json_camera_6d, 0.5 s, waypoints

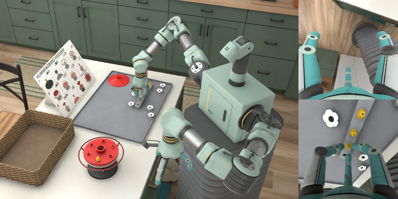R -51 -18 2110, -1 78 62, 86 32 -40, 26, tips 0 -21 146, 18 10 146, -18 11 146. L 74 254 1341, -1 78 63, -47 -56 69, 142, tips 0 82 147, 71 -41 147, -71 -41 147. Base. Camera 1362, 1 -78 -63
{"right": {"position": [-0.051, -0.018, 2.110], "rotation": [0.511, -0.532, 0.675, 0.859, 0.323, -0.396], "gripper": 0.026, "thumb": [0.000, -0.021, 0.146], "index": [0.018, 0.010, 0.146], "middle": [-0.018, 0.011, 0.146]}, "left": {"position": [0.074, 0.254, 1.341], "rotation": [-0.882, 0.288, -0.372, -0.470, -0.556, 0.685], "gripper": 0.142, "thumb": [0.000, 0.082, 0.147], "index": [0.071, -0.041, 0.147], "middle": [-0.071, -0.041, 0.147]}, "base": [0.000, 0.000, 0.000]}

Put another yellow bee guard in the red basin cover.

{"right": {"position": [-0.051, -0.006, 2.119], "rotation": [0.512, -0.532, 0.675, 0.859, 0.325, -0.396], "gripper": 0.026, "thumb": [0.000, -0.022, 0.147], "index": [0.019, 0.010, 0.147], "middle": [-0.019, 0.010, 0.146]}, "left": {"position": [0.074, 0.254, 1.341], "rotation": [-0.883, 0.287, -0.372, -0.470, -0.556, 0.685], "gripper": 0.142, "thumb": [0.000, 0.082, 0.147], "index": [0.071, -0.041, 0.147], "middle": [-0.071, -0.041, 0.147]}, "base": [0.000, 0.000, 0.000]}
